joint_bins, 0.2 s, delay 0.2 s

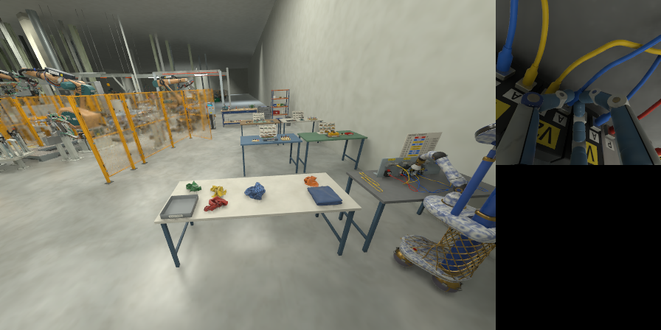R joints -13 43 -43 88 40 53 -136, 602 -137 66, 18 -1 -98, -7 100 -2, 7, tips 0 -16 143, 9 5 142, -7 6 143. Torso joints 507. Base. Camera -1012 2052 1149, 90 -7 -43, -10 -99 -4

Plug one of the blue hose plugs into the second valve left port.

130 126 132 133 134 118 123 0 128 128 128 128 128 128 128 128 128 128 128 128 128
